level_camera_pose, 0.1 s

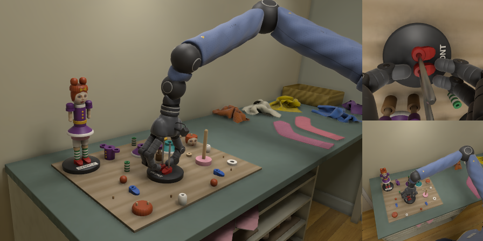R -36 456 949, -10 99 -8, -73 -13 -67, 37, tips 0 -31 158, 15 29 160, -15 29 160. Camera 488, 2 30 95, 100 -6 0
R491614487490599492427487433037t500500500i500500500m500500500

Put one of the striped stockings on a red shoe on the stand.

R491613487491599492427488432037t500500501
